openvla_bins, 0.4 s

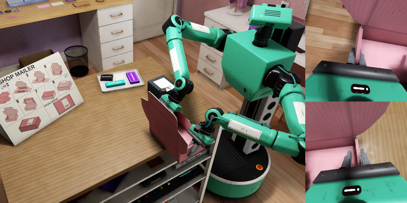R 31 88 1352, -56 78 27, -57 -60 55, 29. L 164 232 1238, -49 82 29, -56 -55 62, 9. Base. Camera 1864, 3 -77 -64

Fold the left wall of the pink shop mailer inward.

141 77 132 122 145 130 67 115 109 149 128 142 139 13 128 128 128
